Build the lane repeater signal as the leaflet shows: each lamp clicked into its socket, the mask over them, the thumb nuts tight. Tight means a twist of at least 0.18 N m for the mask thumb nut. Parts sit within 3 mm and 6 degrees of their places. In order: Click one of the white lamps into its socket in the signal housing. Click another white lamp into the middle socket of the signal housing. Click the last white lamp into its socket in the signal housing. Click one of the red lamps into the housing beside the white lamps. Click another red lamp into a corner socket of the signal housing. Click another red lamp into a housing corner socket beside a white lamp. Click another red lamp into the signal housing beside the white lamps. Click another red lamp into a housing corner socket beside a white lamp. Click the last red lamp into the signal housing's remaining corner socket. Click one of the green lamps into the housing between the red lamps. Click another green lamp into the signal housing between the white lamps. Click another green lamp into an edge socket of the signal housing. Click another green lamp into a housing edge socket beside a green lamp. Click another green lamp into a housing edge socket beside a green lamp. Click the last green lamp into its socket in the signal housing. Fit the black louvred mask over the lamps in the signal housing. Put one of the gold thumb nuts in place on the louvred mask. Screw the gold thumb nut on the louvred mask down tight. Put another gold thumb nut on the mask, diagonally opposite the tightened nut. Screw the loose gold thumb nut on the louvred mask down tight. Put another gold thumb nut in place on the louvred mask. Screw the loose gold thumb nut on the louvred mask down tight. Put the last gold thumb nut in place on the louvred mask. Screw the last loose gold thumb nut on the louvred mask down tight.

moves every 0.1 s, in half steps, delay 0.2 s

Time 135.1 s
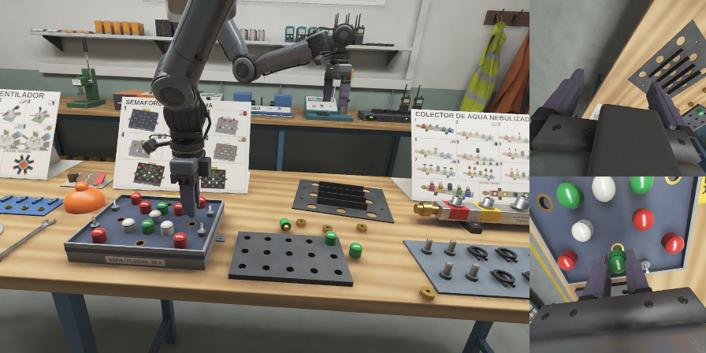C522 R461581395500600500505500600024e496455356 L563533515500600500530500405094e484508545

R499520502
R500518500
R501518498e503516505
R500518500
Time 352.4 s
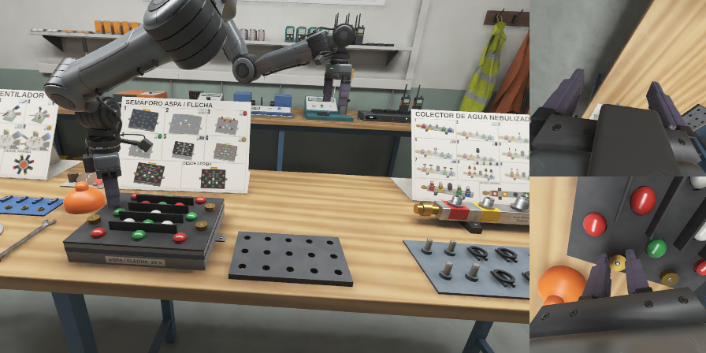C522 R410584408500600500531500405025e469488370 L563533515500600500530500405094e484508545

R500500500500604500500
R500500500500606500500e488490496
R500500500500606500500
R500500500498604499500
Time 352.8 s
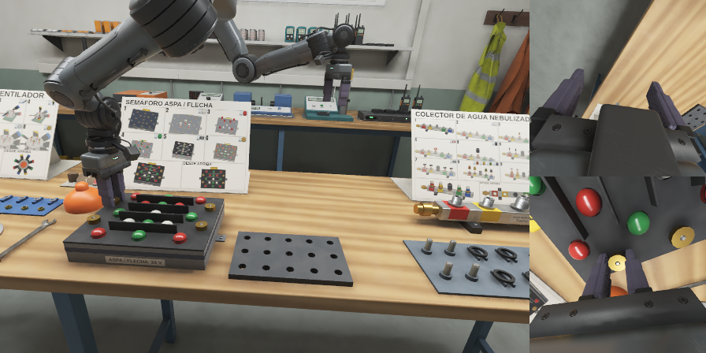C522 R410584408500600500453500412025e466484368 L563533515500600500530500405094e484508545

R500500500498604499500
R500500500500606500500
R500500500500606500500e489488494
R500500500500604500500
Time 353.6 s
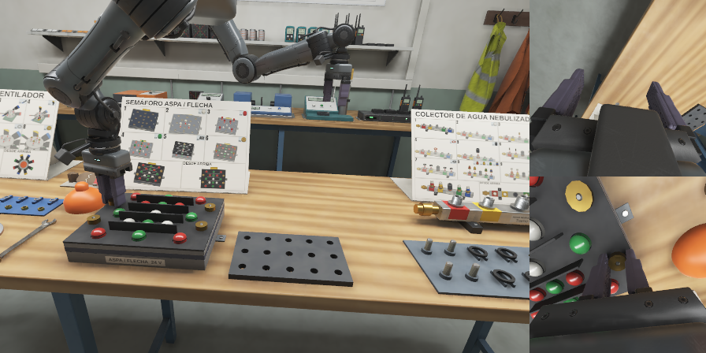C522 R410584408500600500414500551025e459478365 L563533515500600500530500405094e484508545

R498502499500604500500
R498502499500606500500
R500502500500606500500
R499502502500604500500e486490499
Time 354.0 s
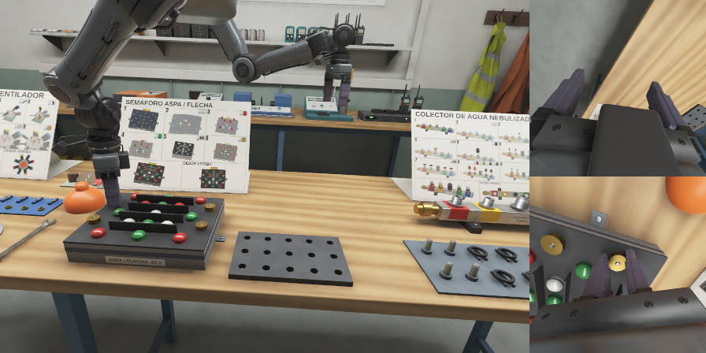C522 R410584408500600500477500597025e456475364 L563533515500600500530500405094e484508545

R499502502500604500500
R499502502500606500500e488492498
R499502502500606500500e497500500
R499502502500604500500
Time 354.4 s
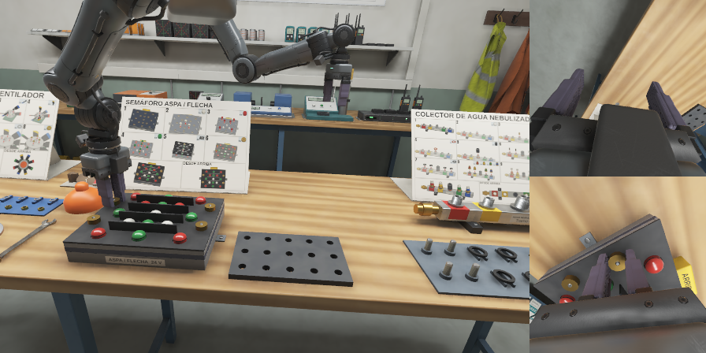C522 R410584408500600500562500578025e453472364 L563533515500600500530500405094e484508545

R499502502500604500500e500502503
R499502502500598500500
R499502502500562500500
hold
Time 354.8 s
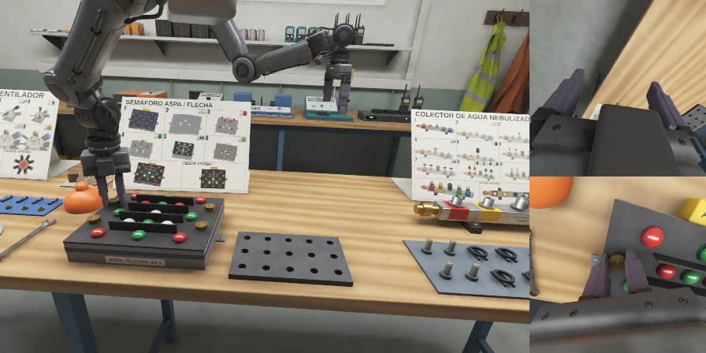C522 R410584408500600500598500522025e453472364 L563533515500600500530500405094e484508545

hold
hold
R499502502500500500514
R499502502500500500509
hold
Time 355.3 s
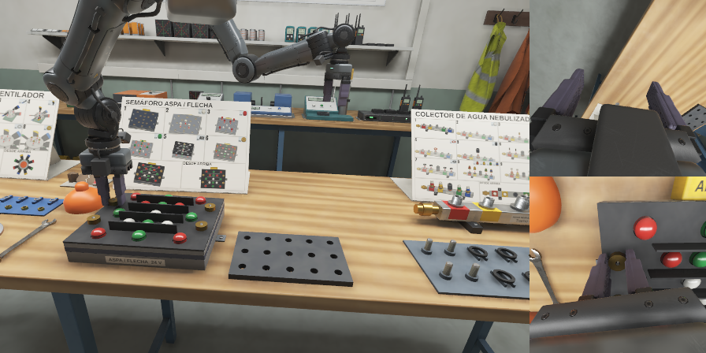C522 R410584408500600500599500512025e452471364 L563533515500600500530500405094e484508545

hold
hold
R500500500
R500500500500474500500e510510500
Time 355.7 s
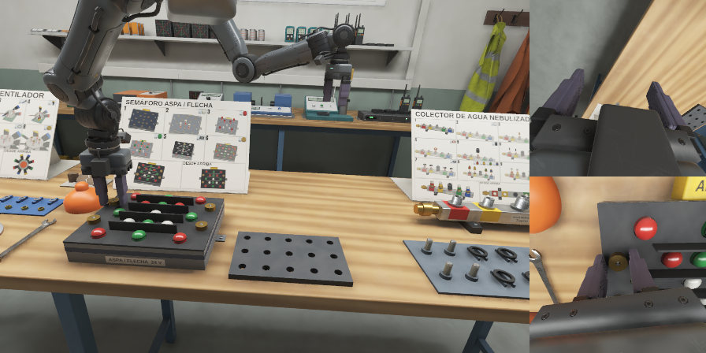C522 R410584408500600500599500512034e452471364 L563533515500600500530500405094e484508545

R500500500500432500500
R503500500500404500500
R500498500500396500500
R500500500500396500500e516516505
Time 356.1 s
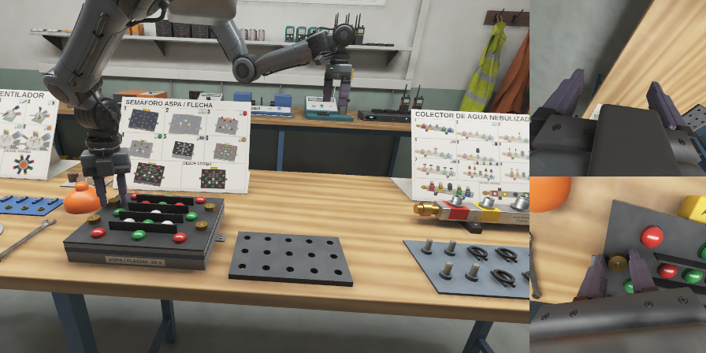C522 R410584408500600500579500561034e455473364 L563533515500600500530500405094e484508545

R500502500500394500500
R500502500500394500500
R498500499500396500500
R500498500500396500500e516518505
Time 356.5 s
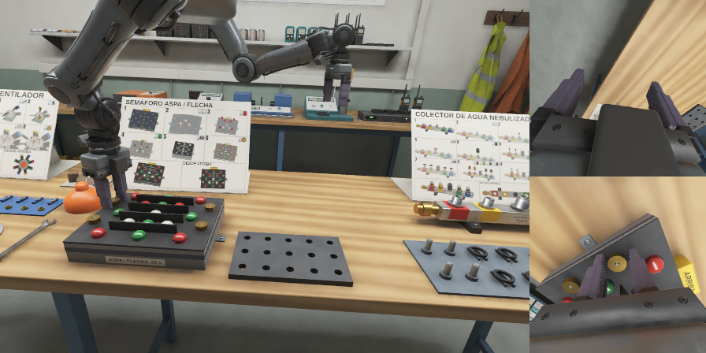C522 R410584408500600500520500598034e458477365 L563533515500600500530500405094e484508545

R501500498500396500500
R500500500500394500500
R500500500498394499500
R500500500500396500500e514516508
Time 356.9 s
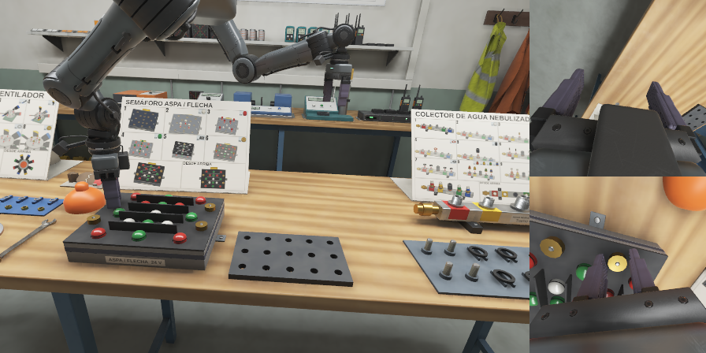C522 R410584408500600500443500582034e461480366 L563533515500600500530500405094e484508545

R500500500500396500500
R500502500500394500500
R499500502500394500500
R500500500500396500500e515518510
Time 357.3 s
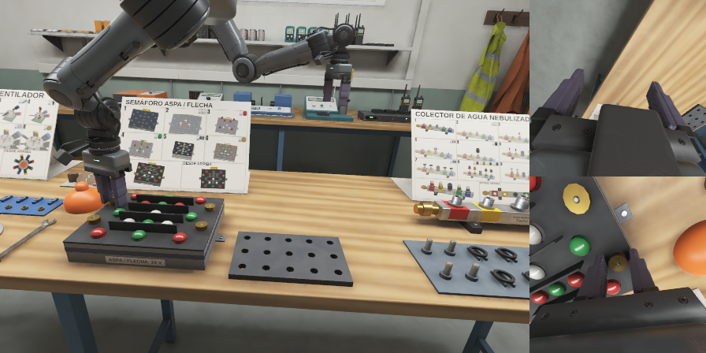C522 R410584408500600500401500516034e464483367 L563533515500600500530500405094e484508545

R500500500500396500500
R502500501500394500500
R500500500500394500500
R500500500500396500500e514520514
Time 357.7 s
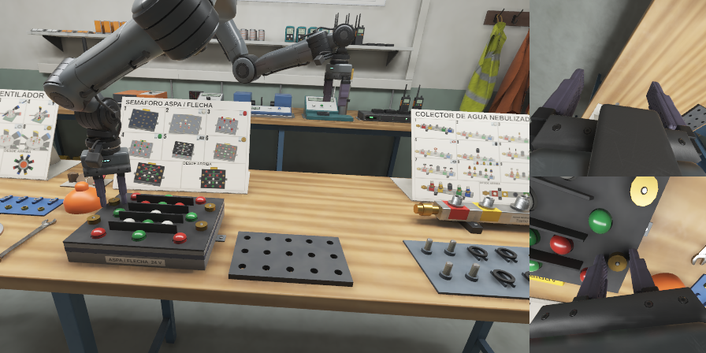C522 R410584408500600500420500440034e467486369 L563533515500600500530500405094e484508545

R500500500500396500500
R502502501500394500500e502504504
R498500499500394500500
R497498497500394500500e496498499
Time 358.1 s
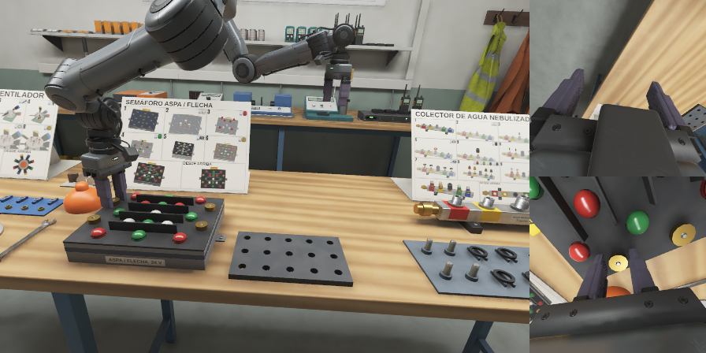C522 R411584408500600500488500401034e470489371 L563533515500600500530500405094e484508545

R502500501500396500500
R500500500500420500500e500500500
R502500501500462500500
R498500499500490500500
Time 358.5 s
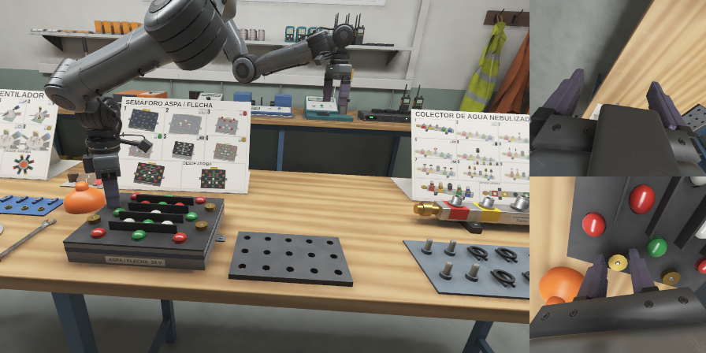C522 R410584408500600500557500418034e469489371 L563533515500600500530500405094e484508545

hold
R500500500500500500466
hold
hold
hold
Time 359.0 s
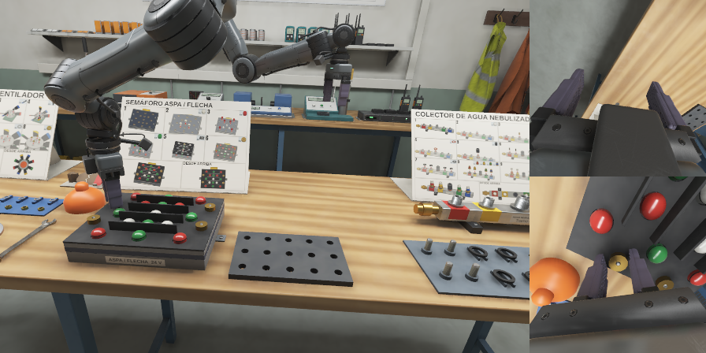C522 R410584408500600500561500421034e469489371 L563533515500600500530500405094e484508545

hold
hold
R500500500500526500500
R500500500500568500500
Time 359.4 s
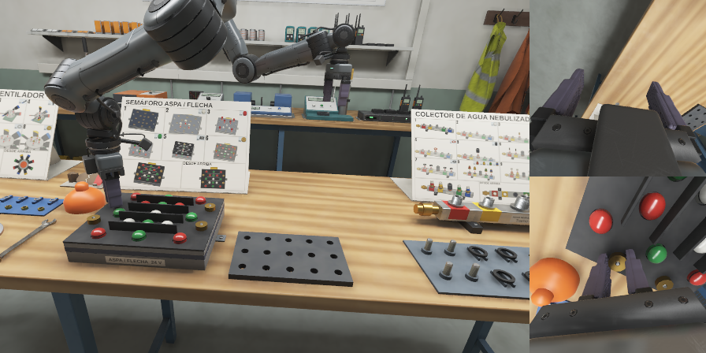C522 R410584408500600499561500421025e469489371 L563533515500600500530500405094e484508545

R500500500500596500500
R500500500500604500500
R500500500500604500500
R500500500500604500500e487488494
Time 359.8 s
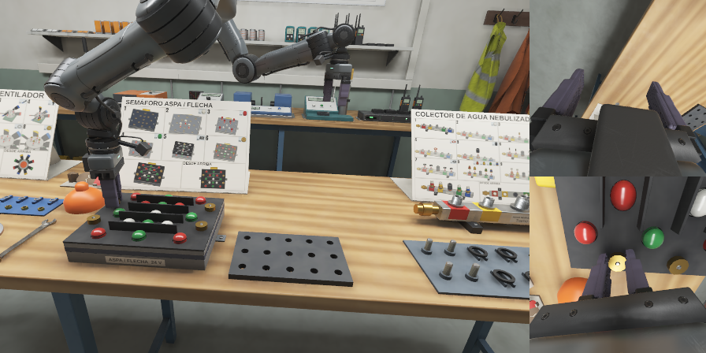C522 R410584408500600500501500400025e467486369 L563533515500600500530500405094e484508545

R500500500500604500500
R500500500500606500500
R500500500498606499500
R500500500498604499500e487490497
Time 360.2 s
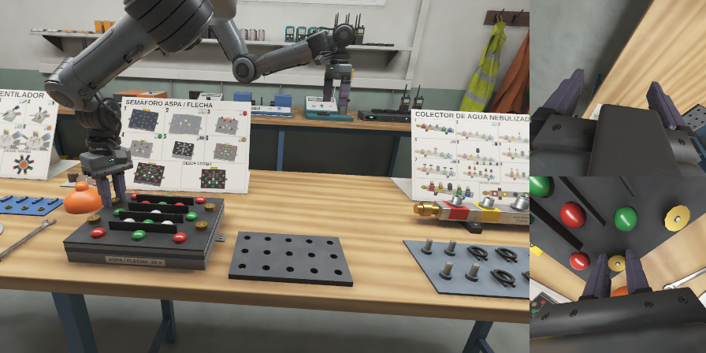C522 R410584408500600500429500430025e464482367 L563533515500600500530500405094e484508545

R500500500500604500500
R500500500500606500500
R500500500500606500500
R500500500500604500500
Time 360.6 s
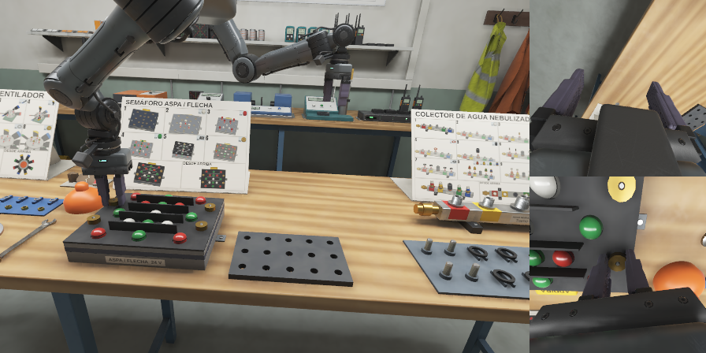C522 R410584408500600500400500503025e461479366 L563533515500600500530500405094e484508545

R500500500500604500500e487490497
R500500500500606500500
R500500500500606500500
R500500500500606500500
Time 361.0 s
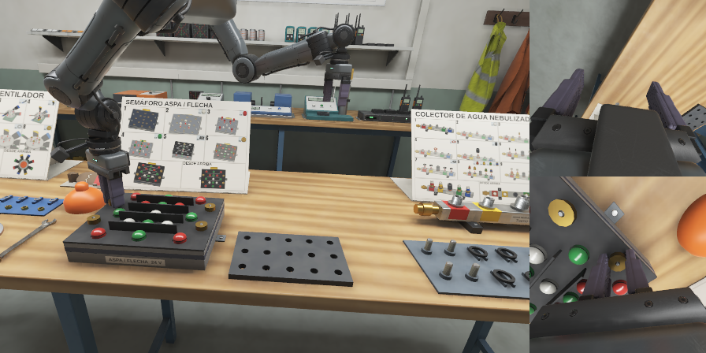C522 R410584408500600500433500574025e458476364 L563533515500600500530500405094e484508545

R500500500500604500500e486490499
R500500500500604500500
R499502502500606500500
R499502502500606500500e493498502
